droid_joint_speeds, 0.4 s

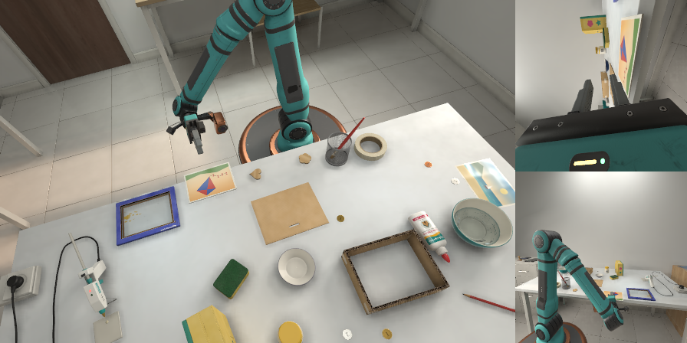R joints 86 2 138 77 97 119, 305 -385 74, 95 31 -5, 0 -16 -99, 31. Base. Camera 998 -122 890, -56 -5 -82, 5 99 -10

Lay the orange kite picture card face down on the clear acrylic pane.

[0.04, 0.01, 0.07, 0.12, -0.01, 0.21, 0.71, 0.000, 0.000, 0.000]
